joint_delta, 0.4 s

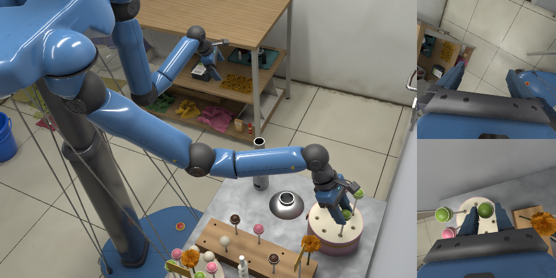R joints 0 39 59 -13 -74 -151, 747 -268 197, 40 -22 -89, -47 -88 1, 38. L joints 53 -8 121 6 -91 121, 323 499 162, 30 23 -93, -8 -96 -27, 94. Torso joints 803. Base. Camera 537 -994 1290, -14 68 -72, 99 9 -11

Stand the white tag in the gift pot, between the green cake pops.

R508404731516393464500 L500499501500500500500 B500500500
